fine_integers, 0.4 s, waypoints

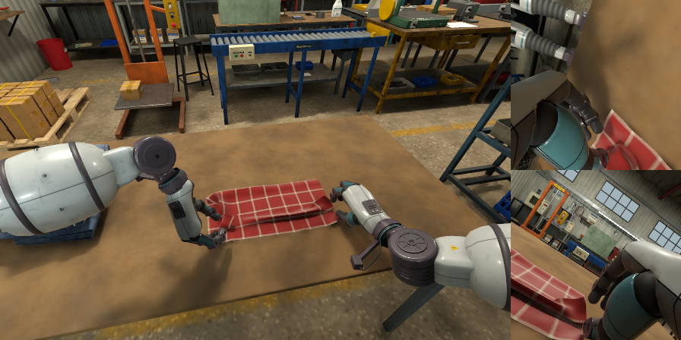R 626 -347 51, 61 -1 -79, 79 0 61, 22, tips 22 37 153, 30 79 154, 6 80 154. L 628 9 55, 30 -58 -76, 91 -6 40, 22, tips 21 -36 153, 30 -80 154, 5 -79 154. Base. Head -12 41. Camera 219 -17 599, 74 -15 -66, -20 -98 0
62600,-34697,5144,18430,18405,6182,2220,2167,3675,15301,2997,7889,15424,558,7981,15411,62760,886,5512,18857,15495,-1955,2239,2147,-3638,15290,2963,-7960,15430,534,-7875,15449,0,0,0,-2018,7208

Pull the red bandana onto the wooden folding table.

61574,-38952,10924,21823,18778,4858,2257,2169,3614,15316,2990,7917,15411,575,8038,15430,62600,6247,11851,16197,20351,-1051,2278,2125,-3580,15309,2967,-7956,15421,536,-7897,15458,-1,12,0,-2015,7207
